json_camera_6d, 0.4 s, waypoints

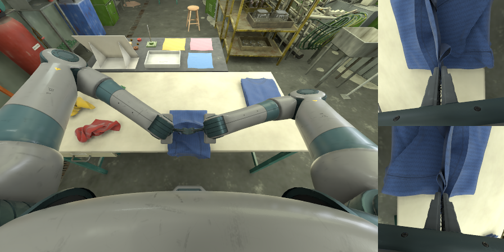R 92 22 700, 0 7 100, 0 -100 7, 3. L -97 22 699, 0 7 100, 1 100 -7, 3. Base. Head 0 58. Camera 1559, 0 -53 -85
{"right": {"position": [0.092, 0.022, 0.700], "rotation": [-1.000, -0.003, 0.002, 0.003, -0.998, 0.069], "gripper": 0.003}, "left": {"position": [-0.097, 0.022, 0.699], "rotation": [1.000, -0.005, 0.002, 0.005, 0.998, -0.068], "gripper": 0.003}, "base": [0.000, 0.000, 0.000], "head": [-0.002, 1.011]}

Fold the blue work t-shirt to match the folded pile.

{"right": {"position": [0.091, 0.039, 0.703], "rotation": [-1.000, -0.003, 0.002, 0.003, -1.000, 0.020], "gripper": 0.003}, "left": {"position": [-0.098, 0.040, 0.702], "rotation": [1.000, -0.005, 0.002, 0.005, 1.000, -0.020], "gripper": 0.003}, "base": [0.000, 0.000, 0.000], "head": [-0.002, 1.011]}
